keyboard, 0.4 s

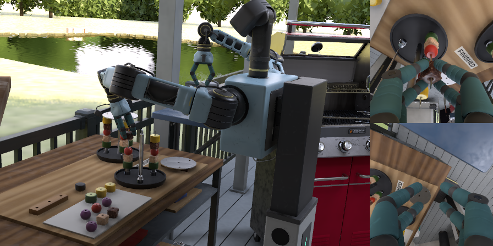R 92 300 1993, 0 100 0, 100 0 -2, 27, tips 19 -22 131, 19 22 131, -19 22 131, -19 -22 131. L -181 455 1653, 32 94 11, -33 0 94, 6, tips 19 11 130, 19 -11 131, -19 -13 130, -19 11 131. Base. Camera 639, 1 24 97, 100 -6 0

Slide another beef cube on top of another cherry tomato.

L> f18 z9 thumb 0 6 1 index 0 -8 1 middle 0 -7 1 ring 0 7 1
